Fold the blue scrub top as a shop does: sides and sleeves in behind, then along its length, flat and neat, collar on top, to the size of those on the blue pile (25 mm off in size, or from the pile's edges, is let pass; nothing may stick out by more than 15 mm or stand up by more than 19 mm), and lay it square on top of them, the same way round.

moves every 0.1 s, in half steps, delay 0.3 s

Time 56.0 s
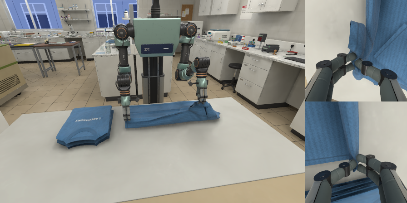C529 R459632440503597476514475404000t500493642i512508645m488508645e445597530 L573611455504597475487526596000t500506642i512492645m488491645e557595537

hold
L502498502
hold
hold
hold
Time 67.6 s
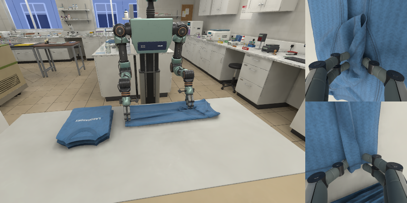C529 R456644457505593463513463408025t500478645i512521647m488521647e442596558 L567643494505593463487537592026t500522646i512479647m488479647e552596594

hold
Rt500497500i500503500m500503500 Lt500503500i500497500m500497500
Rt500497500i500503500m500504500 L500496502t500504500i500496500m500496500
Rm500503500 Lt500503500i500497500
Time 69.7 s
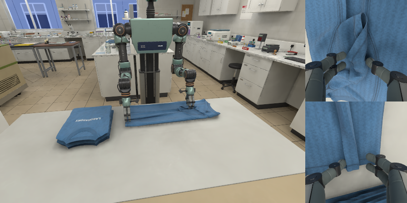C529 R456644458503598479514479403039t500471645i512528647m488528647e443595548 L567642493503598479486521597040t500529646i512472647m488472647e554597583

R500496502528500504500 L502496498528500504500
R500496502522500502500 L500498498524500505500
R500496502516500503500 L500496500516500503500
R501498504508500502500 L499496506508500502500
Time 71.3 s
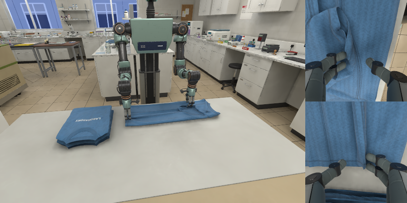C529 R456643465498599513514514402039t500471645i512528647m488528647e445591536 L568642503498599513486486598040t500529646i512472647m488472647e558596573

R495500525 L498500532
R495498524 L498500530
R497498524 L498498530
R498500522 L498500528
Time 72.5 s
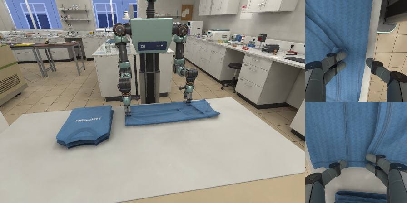C529 R454644477498599514514514402039t500471645i512528647m488528647e444594547 L567642518498599514486486598040t500529646i512472647m488472647e558597588

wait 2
R500492502e500492498 L500492502e500494498
R500478502e500478498 L500478502e500480500
R500460502e500464498 L500462502e500464498
R500448502e500456498 L500448502e500456498
R500444502e501454496 L500442502e501456496
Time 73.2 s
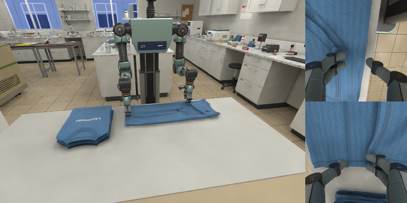C529 R454643477498599514514514402039t500471645i512528647m488528647e444594547 L567641518498599514486486598040t500529646i512472647m488472647e558596588

R500448502e500454498 L500448502e500456498
R500454502e500456498 L500456502e500456498
R500458502e500456498 L500458502e500456498
R500456502e500454498 L500456500e500456498
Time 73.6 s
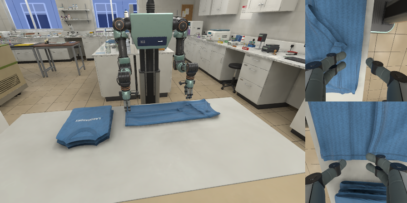C529 R454633477498599513514514402039t500471645i512528647m488528647e444586547 L567631518498599513486486598040t500529646i512472647m488472647e558588587

R500466502e500456500 L500466502e500456500
R500480502e500470500 L500480502e500470500
hold
hold
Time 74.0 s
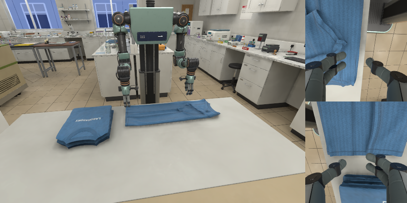C529 R454624477498599514514514402039t500471645i512528647m488528647e444577547 L567622518498599514486486598040t500529646i512472647m488472647e558579587

hold
hold
L506496499
L515496497498500500500
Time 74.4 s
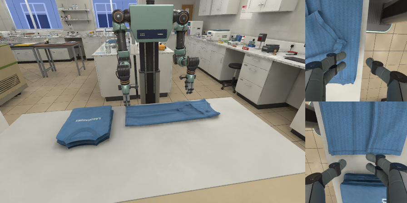C529 R454623477498599514514514402039t500471645i512528647m488528647e444573547 L567621518498599514486486598040t500529646i512472647m488472647e558576588

L528498493
L539498487496500499500
L550498484496500499500
L557498481494500499500
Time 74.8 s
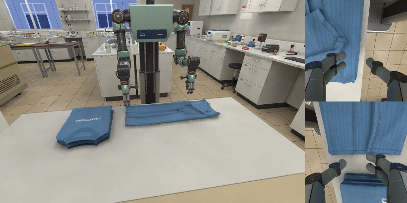C529 R454623477498599514514514402039t500471645i512528647m488528647e444573547 L569621517498599513486487598040t500529646i512472647m488472647e560576587

L561498480
L562498478494500499500
L562496478494500499500
L561498480494500499500
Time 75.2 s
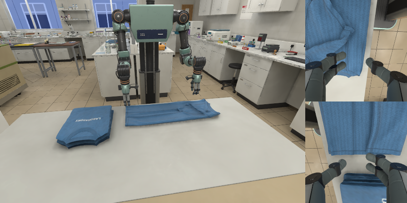C529 R454623477498599514514514402039t500471645i512528647m488528647e444573547 L580621513499599510486490598040t500529646i512472647m488472647e572574586

L561496480494500501500
L563498480494500499500
L563498480494500499500
L559498479494500499500
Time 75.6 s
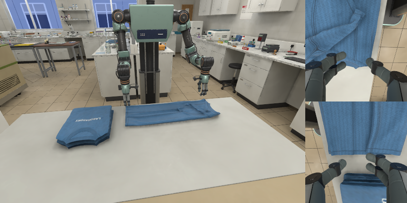C529 R454623477498599514514514402039t500471645i512528647m488528647e444573547 L592621508499600507486493599040t500529646i512472647m488472647e584570583

L559496479494500499500
L559496479494500499500
L555498482
L544498484496500499500
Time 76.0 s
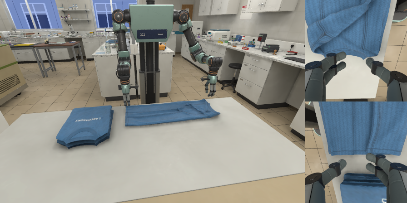C529 R454623477498599514514514402039t500471645i512528647m488528647e444573547 L605621504499600503486497599040t500529646i512472647m488472647e595566581

L531498490496500499500
R498498502 L522496494
hold
hold
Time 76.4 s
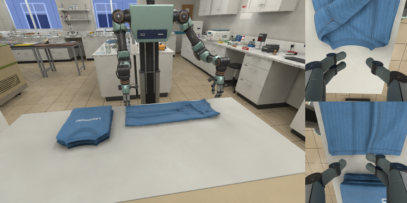C529 R455623477498599514514514402039t500471645i512528647m488528647e444573547 L616621500500600501486499599040t500529646i512472647m488472647e600562578

hold
L498498502
L498498502t500504500i500496500m500497500
L492498500t500513500i500488500m500488500
L482496498t500520500i500480500m500480500
L471496494500496500500t500525500i500475500m500475500
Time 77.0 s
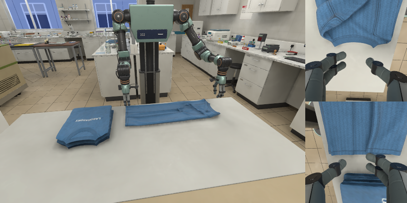C529 R454623477498599514514514402039t500471645i512528647m488528647e444573547 L618621499500600500486500599040t500529646i512472647m488472647e602561577

L461496490t500519500i500480500m500481500
L449496488500494500500m500489499
L442498486500492500500m500495499
L436500485500492500500
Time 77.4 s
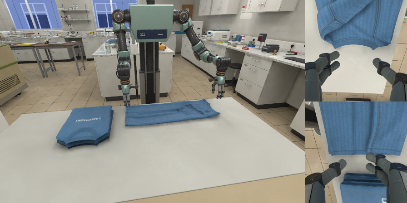C529 R454623477498599514514514402039t500471645i512528647m488528647e444573547 L615621498500600500485500599076t500547646i512454647m488454648e600562577

L434500485498492500500
L436502485500490500500
L438506485500490500500
L442508486500490500500
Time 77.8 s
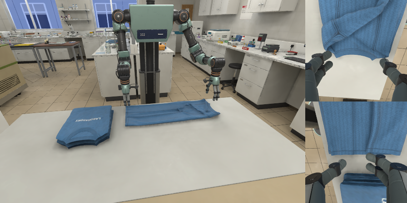C529 R454623477498599514514514402039t500471645i512528647m488528647e444573547 L604621495500600500480500598099t500558646i512443647m488443647e591567574

L444512487500490500500
L449512488500490500500
L455514491500490500500
L457516491500490500500
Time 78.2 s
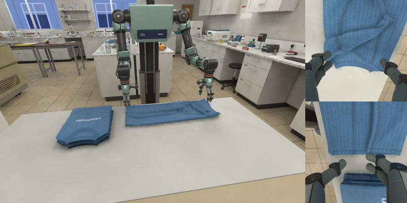C529 R454623477498599514514514402039t500471645i512528647m488528647e444573547 L591622492500600500473500596099t500558646i512443647m488442647e580571571

L461520492500490500500
L467522493498490500500
L471524494498490500500
L475526495500492500500
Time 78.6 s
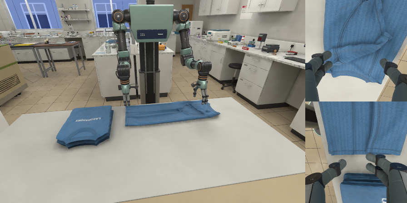C529 R454623477498599514514514402039t500471645i512528647m488528647e444573547 L582626489500600500466500594099t500558646i512442647m488442647e570573568

L476528495500492500500
L482530498500490500500
L486530499500490500500
L492530500500492500500
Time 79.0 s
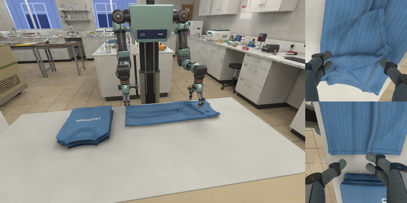C529 R454623477498599514514514402039t500471645i512528647m488528647e444573547 L575631488500600500460500592099t500558646i512442647m488442647e563574567

L494528501498492500500
L495526503498492500500
L497520504500494500500
L500514502
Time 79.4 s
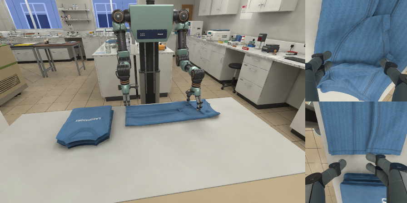C529 R454623477498599514514514402039t500471645i512528647m488528647e444573547 L572637487500600500454500589099t500558646i512442647m488442647e560574566

L500510502500498500500
L502504502
L503500505
L507498507
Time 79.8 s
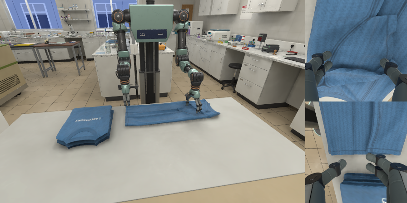C529 R454623477498599514514514402039t500471645i512528647m488528647e444573547 L572642487500600500451500587099t500558646i512442647m488442647e560574565

L510498512
L512498513
L514498513
L516498513
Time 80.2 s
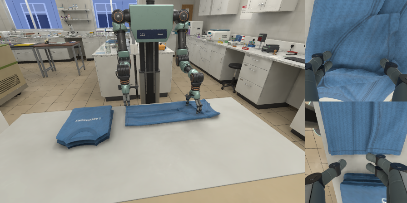C529 R454623477498599514514514402039t500471645i512528647m488528647e444573547 L573643488500600500450500587099t500558646i512442647m488442647e560574566

L515498515
L515498517
L515498515
L516498513
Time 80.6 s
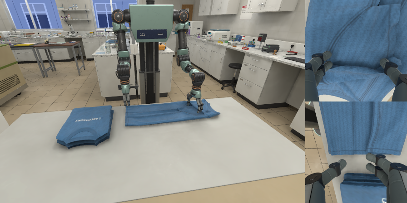C529 R454623477498599514514514402039t500471645i512528647m488528647e444573547 L575643490500600500450500587099t500558646i512442647m488442647e563574568

L514498513
L515498515
L515498515
L513498515
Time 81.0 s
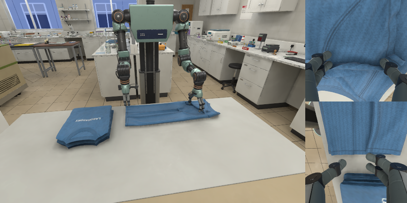C529 R454623477498599514514514402039t500471645i512528647m488528647e444573547 L579643493500600500450500587099t500558646i512442647m488442647e565574571

L513498515
L514500513
L512500513
L506498509
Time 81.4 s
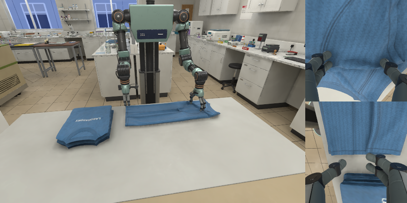C529 R454623477498599514514514402039t500471645i512528647m488528647e444573547 L582643495500600500450500587099t500558646i512442647m488442647e568574573

L505498507
hold
hold
hold
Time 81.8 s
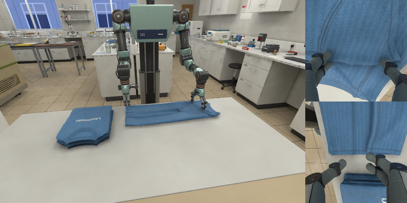C529 R454623477498599514514514402039t500471645i512528647m488528647e444573547 L584643498500600500450500587099t500558646i512442647m488442647e570574575

hold
L502498500
L506498501
L512498502
L514498503
L516498501
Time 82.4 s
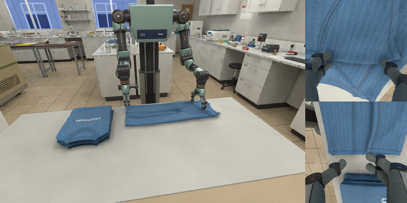C529 R454623477498599514514514402039t500471645i512528647m488528647e444573547 L585643498500600500450500587099t500558646i512442647m488442647e571574576

L520498502
L522498502
L522498502
L520498502
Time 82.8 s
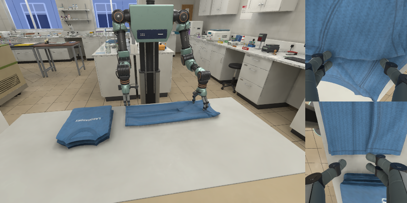C529 R454623477498599514514514402039t500471645i512528647m488528647e444573547 L588643498500600500450500587099t500558646i512442647m488442647e573573575

L522498502
L520500504
L520498502
L518498502
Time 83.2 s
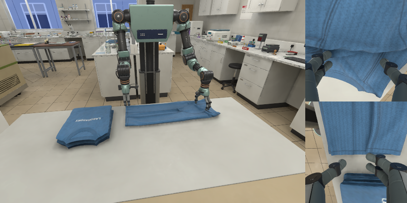C529 R454623477498599514514514402039t500471645i512528647m488528647e444573547 L592643498500600500450500587099t500558646i512442647m488442647e577573575

L516498501
L514498503
L510498502t500495500i500503500m500504500
L504494503t500487500i500511500m500512500
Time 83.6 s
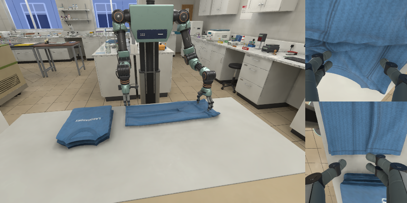C529 R454623477498599514514514402039t500471645i512528647m488528647e444573547 L596643498500600500450500587099t500558646i512442647m488442647e580572575

L502488502500504500500m500512500
L504482503500506500500i500511500m500512500
L505476503500508500500i500511500m500511500
L510470502500510500500t500497500i500504500m500505500
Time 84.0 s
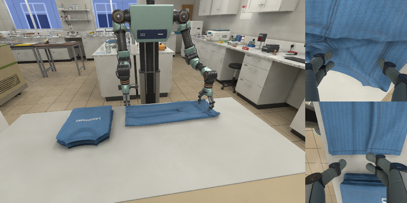C529 R454623477498599514514514402039t500471645i512528647m488528647e444573547 L598643498500600500450500587085t500551646i512448647m488449647e581571575

L514468503500512500500t500495500i500504500m500505500
L518466504500514500500t500503500i500501500m500501500
L520466504500514500500t500497499i500508499m500507499
L522466504500514500500i500503500m500501500
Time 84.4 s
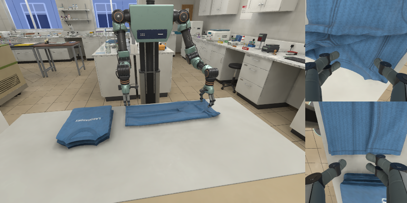C529 R454623477498599514514514402039t500471645i512528647m488528647e444573547 L600638498500600500456500590069t500545646i512458647m488460647e584570576

L522468504500514500500t500496500
L526470503500514500500t500497500i500501500m500501500
L528472504500514500500t500497500i500499500m500499500
L530472502500514500500t500498500
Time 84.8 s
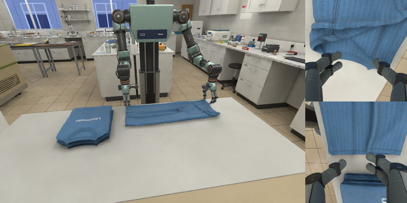C529 R454623477498599514514514402039t500471645i512528647m488528647e444573547 L604631499500600500465500594062t500542645i512463647m488463646e588568577

L532474502500514500500i500499500
L536474503500514500500
L534476505500512500500
L534478503498510500500
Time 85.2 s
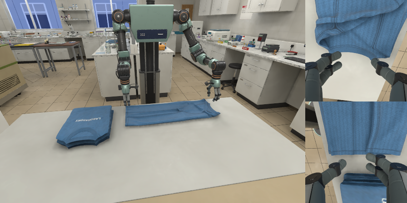C529 R454623477498599514514514402039t500471645i512528647m488528647e444573547 L610626499500600500475500597060t500539645i512462647m488463646e594565577

L528484504498510500500
L522488504500508500500
L514492503
L506494501500502498500
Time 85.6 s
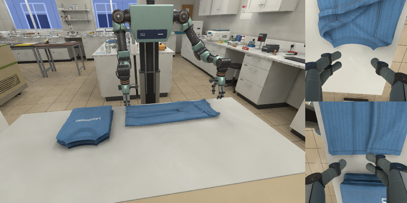C529 R454623477498599514514514402039t500471645i512528647m488528647e444573547 L618622499500600499483501599060t500539645i512462647m488462646e601561577

hold
hold
hold
hold
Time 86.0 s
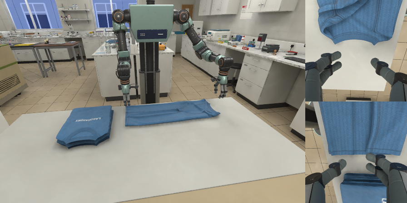C529 R454623477498599514514514402039t500471645i512528647m488528647e444573547 L620621499500600500486500599060t500539645i512462647m488462646e603560577

hold
hold
L498498502
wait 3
L496498499500504500500t500492500i500505500m500505500
L493500496502508500500t500490500
L489502492502514500500t500495500i500505500m500505500
L486504487502520498500t500496500i500505500m500505500
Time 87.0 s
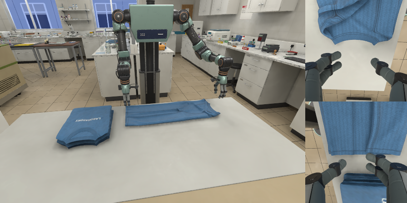C529 R454623477498599514514514402039t500471645i512528647m488528647e444573547 L620621499500600500486500599060t500539645i512462647m488462646e603560577

L483506484502528498500i500505500m500505500
L479508482505532497500t500499500i500501500m500501500
L479508482505534497500t500494499i500504499m500503499
L477510481505534497500t500499500i500503500m500502500
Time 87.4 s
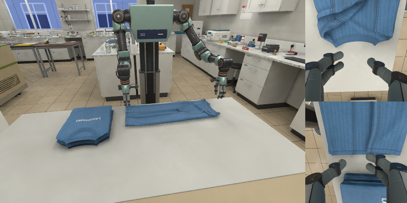C529 R454623477498599514514514402039t500471645i512528647m488528647e444573547 L619622498500600501495499600047t500532646i512467647m488467646e601561575

L478508479504534499500t500496499i500504499m500503499
L478508479504534499500t500502500i500501500m500501500
L480508480505534497500
L479510482505534497500m500500501
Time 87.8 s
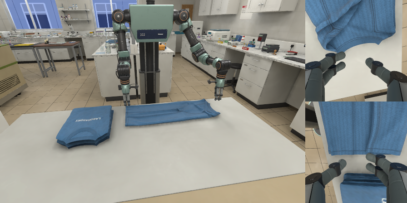C529 R454623477498599514514514402039t500471645i512528647m488528647e444573547 L615624494503600504519496598039t500527645i512471646m488471646e595564569

L479508482504534499500
L479508482504534499500
L480508480505534497500
L479508482505532497500
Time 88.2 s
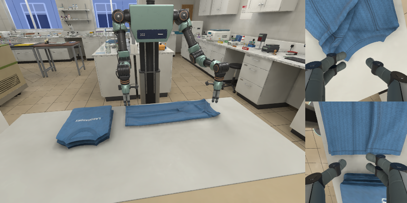C529 R454623477498599514514514402039t500471645i512528647m488528647e444573547 L611626489505600507541492591040t500529645i512472646m488472646e588566563

L481508484504530499500
L484506487502524498500
L489504492502518498500
L493500495500512498500
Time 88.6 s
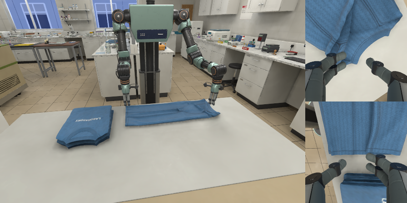C529 R454623477498599514514514402039t500471645i512528647m488528647e444573547 L607628485508599509562488578040t500529645i512472646m488472647e583566557

L496500499500506500500
hold
hold
hold
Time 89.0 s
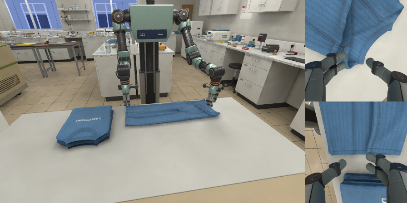C529 R454623477498599514514514402039t500471645i512528647m488528647e444573547 L605630483510599509572486568040t500529645i512472646m488472647e580567555

L500502500
L500508500
L500516500
L500522500
L502526500
